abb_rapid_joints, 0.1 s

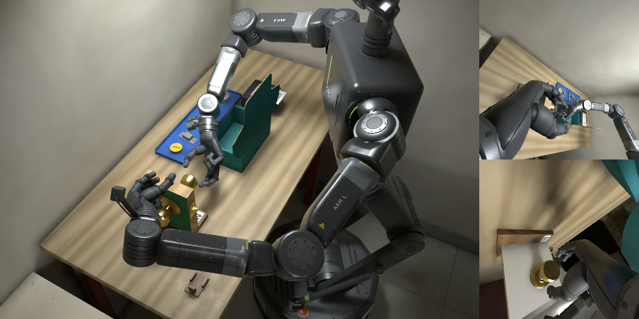R joints 74 33 -107 93 -24 20 -42, 454 53 933, 49 87 -1, -62 34 -71, 64, tips 14 7 123, 25 87 125, 6 86 124, -10 41 58, -22 40 53. L joints 65 50 -50 63 132 -85 34, 509 242 1140, -50 -86 -10, -77 39 50, 45, tips 15 -17 124, 23 -77 126, 6 -77 126, -10 -40 66, -22 -39 60. Torso joints 359. Base. Camera 343 919 1939, -2 -67 -74, -100 3 0
T_ROB_R: MoveAbsJ [73.7,33.5,-107.2,93.4,-23.8,20.4,-41.5], vmax, fine, tool0;
T_ROB_R: g_MoveTo 63.9;
T_ROB_R: Set_thumb [13.9,7.5,123.4];
T_ROB_R: Set_index [24.8,87.1,125.0];
T_ROB_R: Set_middle [6.1,85.8,124.4];
T_ROB_R: Set_ring [-10.2,41.3,58.3];
T_ROB_R: Set_little [-22.1,40.3,52.5];
T_ROB_L: MoveAbsJ [65.0,50.0,-49.6,63.4,132.1,-85.3,34.5], vmax, fine, tool0;
T_ROB_L: g_MoveTo 45.1;
T_ROB_L: Set_thumb [14.8,-16.5,124.2];
T_ROB_L: Set_index [23.4,-76.7,125.6];
T_ROB_L: Set_middle [5.9,-76.6,125.6];
T_ROB_L: Set_ring [-10.2,-40.0,66.1];
T_ROB_L: Set_little [-21.7,-38.7,59.5];
Set_torso [358.6];
Set_base [0.0,0.0,0.0];

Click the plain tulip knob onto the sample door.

T_ROB_R: MoveAbsJ [73.8,35.1,-107.4,95.1,-24.1,20.4,-41.6], vmax, fine, tool0;
T_ROB_R: g_MoveTo 63.2;
T_ROB_R: Set_thumb [14.4,6.9,123.9];
T_ROB_R: Set_index [23.8,85.1,125.0];
T_ROB_R: Set_middle [6.0,85.8,125.4];
T_ROB_R: Set_ring [-10.2,40.9,60.8];
T_ROB_R: Set_little [-21.1,39.4,55.9];
T_ROB_L: MoveAbsJ [65.1,49.9,-49.6,63.1,132.1,-85.4,34.4], vmax, fine, tool0;
T_ROB_L: g_MoveTo 45.2;
T_ROB_L: Set_thumb [15.2,-16.3,124.2];
T_ROB_L: Set_index [23.5,-77.3,125.6];
T_ROB_L: Set_middle [5.9,-76.8,125.7];
T_ROB_L: Set_ring [-10.3,-40.0,65.8];
T_ROB_L: Set_little [-21.4,-38.7,59.5];
Set_base [-0.1,-0.2,0.0];
